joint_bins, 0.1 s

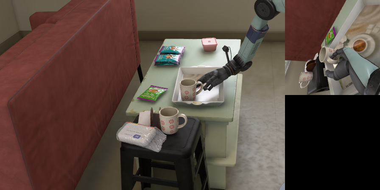R joints 37 101 -11 51 -77 -75 142, 596 -222 528, 34 94 -4, 83 -32 -46, 69, tips 19 20 125, 21 84 126, 4 124 122, -12 49 118, -19 39 93. Camera 390 1440 1409, 26 -84 -48, -96 -25 -9

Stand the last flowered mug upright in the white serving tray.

131 125 126 130 127 125 128 182 128 128 128 128 128 128 128 128 128 128 128 128 128 128 128
